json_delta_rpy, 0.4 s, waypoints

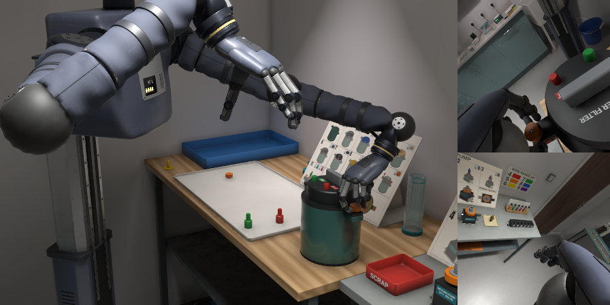R 448 -278 1361, 0 0 -100, 100 0 0, 96, tips 15 -12 123, 21 106 124, 4 106 125, -13 107 122, -28 104 102. L 579 174 1033, -1 1 -100, 75 66 0, 31, tips 15 -24 124, 24 -70 125, 6 -70 125, -10 -41 64, -21 -39 59. Base. Camera 667 -1116 1578, -29 91 -31, 95 31 -1

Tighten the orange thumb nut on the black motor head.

{"right": {"position": {"x": 0.0, "y": 0.3, "z": 0.0}}, "left": {"position": {"x": 3.3, "y": -3.4, "z": 0.8}, "rotation": {"roll": -0.2, "pitch": -0.4, "yaw": 9.0}, "grip": 0.32, "thumb": {"thumb_x": 0.5, "thumb_y": -0.4, "thumb_z": 0.0}, "index": {"index_x": 0.0, "index_y": -0.1, "index_z": 0.0}, "middle": {"middle_x": 0.0, "middle_y": 0.7, "middle_z": -0.1}, "ring": {"ring_x": -0.1, "ring_y": -0.2, "ring_z": -0.2}, "little": {"little_x": 0.3, "little_y": -0.1, "little_z": 0.1}}}
